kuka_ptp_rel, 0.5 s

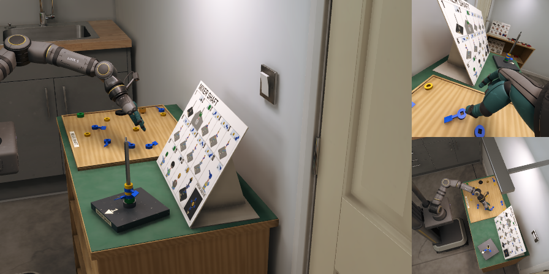R joints -57 69 -78 97 36 39 92, 578 -82 100, 49 -8 -87, -14 -99 1, 32, tips 12 9 104, 12 70 105, 5 36 62. Torso joints 507. Base. Camera 212 -1771 760, 30 87 -38, 94 -33 0

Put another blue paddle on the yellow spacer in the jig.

PTP_REL {A1 1.19, A2 2.46, A3 3.95, A4 -1.89, A5 1.45, A6 -3.40, A7 0.34}
